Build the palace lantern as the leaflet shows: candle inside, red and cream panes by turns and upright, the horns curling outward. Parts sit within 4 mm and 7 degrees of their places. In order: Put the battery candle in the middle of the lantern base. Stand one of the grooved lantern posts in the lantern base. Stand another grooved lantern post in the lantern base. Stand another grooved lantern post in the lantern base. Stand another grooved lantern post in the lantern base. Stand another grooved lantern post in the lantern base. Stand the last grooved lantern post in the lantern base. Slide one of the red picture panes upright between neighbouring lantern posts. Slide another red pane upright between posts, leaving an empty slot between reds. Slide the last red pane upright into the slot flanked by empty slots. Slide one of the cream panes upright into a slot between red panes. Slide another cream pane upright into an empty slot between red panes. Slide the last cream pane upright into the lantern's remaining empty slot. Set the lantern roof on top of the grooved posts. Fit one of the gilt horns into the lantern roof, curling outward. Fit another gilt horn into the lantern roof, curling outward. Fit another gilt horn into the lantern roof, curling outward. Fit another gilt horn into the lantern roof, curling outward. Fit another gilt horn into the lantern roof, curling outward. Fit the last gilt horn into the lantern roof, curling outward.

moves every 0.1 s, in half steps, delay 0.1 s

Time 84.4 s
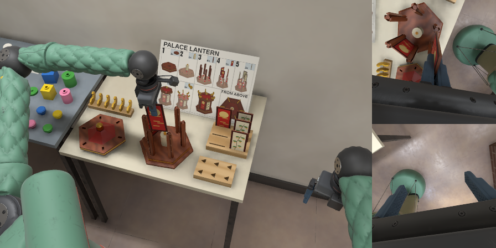C551 R592725365500600500587500451110e580689240 L469736461508600498481500402003e346707494

L494508500
L494510500
L494508500
L496508499
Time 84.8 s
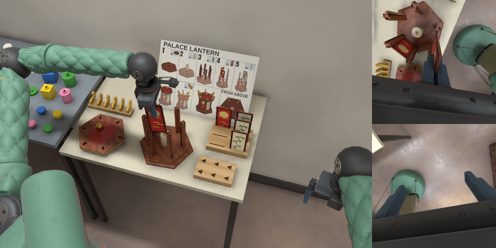C551 R592725365500600500587500451110e580689240 L469738461508600498481500402003e345708495

L499508499499500501500
hold
hold
hold
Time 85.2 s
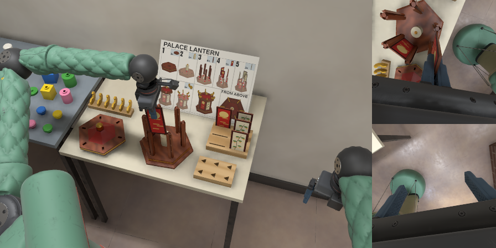C551 R592725365500600500587500451110e580689240 L469740461507600497481499402003e346709495

L500506497503500506500e517496502
L503518497505500510500e528492502
L506532497503500511500
L504546498503500508500
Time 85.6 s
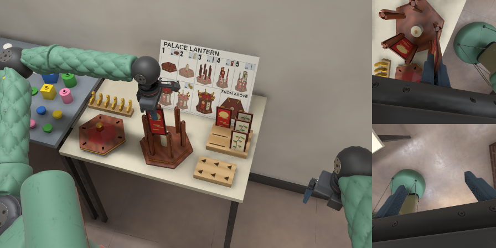C551 R592725365500600500587500451110e579689240 L470743461503600499481500402003e349708495

L501564499
L497576497
L496582499500500500500e507540510
L497580500e506536508
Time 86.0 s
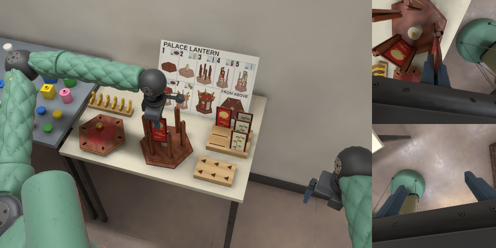C551 R592725365500600500587500451110e579689240 L470758461499600500481500402003e350715497

L499572499
L497566497
L496544499
L497528500
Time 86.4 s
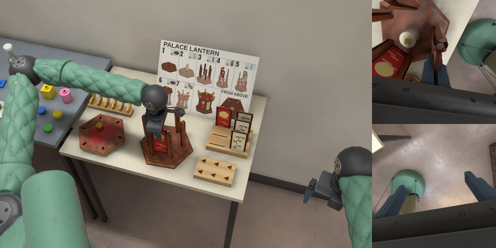C551 R592725365500600500587500451110e579689240 L471774461500600500481500402003e350722498

L497512500
L497502500
hold
hold
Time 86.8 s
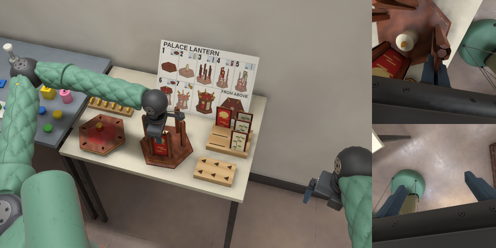C551 R592725365500600500587500451110e580689240 L471775461500600500481500402003e350723498

L497500500499500501521
hold
hold
hold
hold
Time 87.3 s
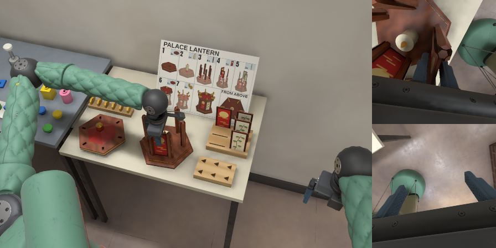C551 R592725365500600500587500451110e579689240 L470776461499600500481499402024e351723498

hold
L496488499
L496476499
L499450499
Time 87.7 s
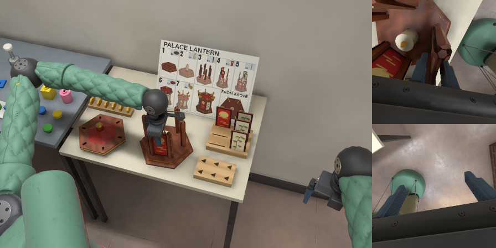C551 R592725365500600500587500451110e579689240 L470774461499600500481500402024e350722498

L500422500e508460494
L520414511501502499500
L552426529501506499500
L581452545500506500500
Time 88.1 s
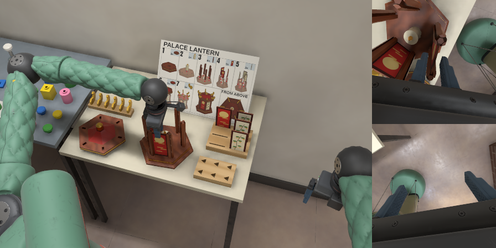C551 R592724365500600500587500451110e579689240 L474759462500600500480500402024e355714497

L593476553499504501500e589492504
L595494556500504500500e591498502
L595500556e591502500
L595504556501502499500
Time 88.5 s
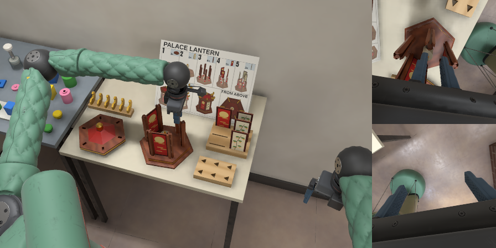C551 R592725365500600500587500451110e580689240 L494755474499600499476499403024e373712497

L597506557501502499500
L595508556501504499500
L598512556e600512486
L594516555501502499500e600512484
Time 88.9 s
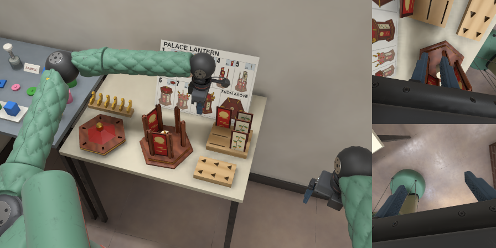C551 R592725365500600500587500451110e579689240 L515757486499600499474499404024e393714496

L585518549503504497500e593518482
L567522540503504497500e577522484
L542524525501504499500e555522488
L519518515
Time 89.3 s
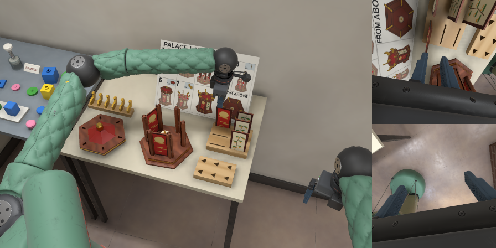C551 R592725365500600500587500451110e579689240 L532761495499600499472499404024e406717493

L504508504
hold
hold
hold
